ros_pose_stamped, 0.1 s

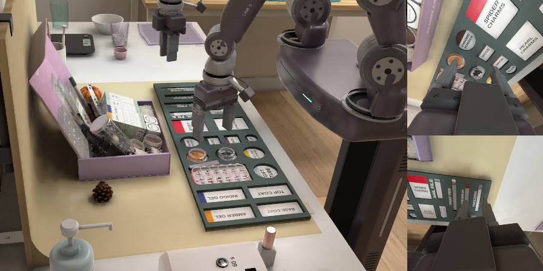R 417 -271 130, -1 0 -100, 30 -96 0, 30. L 365 34 64, -2 -1 -100, -93 -37 2, 79. Base. Camera 694 1006 674, -26 -81 -52, -96 25 9
right_pose: {position: {x: 0.4171, y: -0.2712, z: 0.1295}, orientation: {x: 0.989, y: 0.150, z: -0.003, w: 0.002}}
right_gripper: {position: 0.0300}
left_pose: {position: {x: 0.3648, y: 0.0343, z: 0.0641}, orientation: {x: 0.827, y: -0.562, z: -0.005, w: 0.010}}
left_gripper: {position: 0.0788}
base: {forward: 0.0000, left: 0.0000, turn_left: 0.000}

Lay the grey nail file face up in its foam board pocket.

right_pose: {position: {x: 0.4173, y: -0.2711, z: 0.1294}, orientation: {x: 0.989, y: 0.150, z: -0.004, w: 0.002}}
left_pose: {position: {x: 0.3910, y: 0.0819, z: 0.0653}, orientation: {x: 0.766, y: -0.642, z: -0.005, w: 0.005}}
base: {forward: 0.0001, left: 0.0001, turn_left: 0.000}
